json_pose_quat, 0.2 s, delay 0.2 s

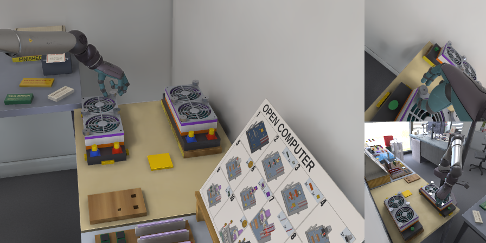R 595 322 96, -1 0 -100, 100 -8 -1, 37, tips 14 21 124, 24 72 125, 7 73 125, -10 40 66, -21 39 59. Base. Camera 246 -1001 848, 36 76 -54, 91 -41 2
{"arm": {"position": [0.595, 0.322, 0.096], "rotation": [0.004, -0.736, -0.677, 0.005], "gripper": 0.037, "thumb": [0.014, 0.021, 0.124], "index": [0.024, 0.072, 0.125], "middle": [0.007, 0.073, 0.125], "ring": [-0.010, 0.040, 0.066], "little": [-0.021, 0.039, 0.059]}, "base": [0.000, 0.000, 0.000]}

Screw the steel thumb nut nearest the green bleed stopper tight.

{"arm": {"position": [0.595, 0.324, 0.098], "rotation": [0.000, -0.537, -0.844, 0.000], "gripper": 0.036, "thumb": [0.015, 0.021, 0.124], "middle": [0.007, 0.072, 0.125]}}
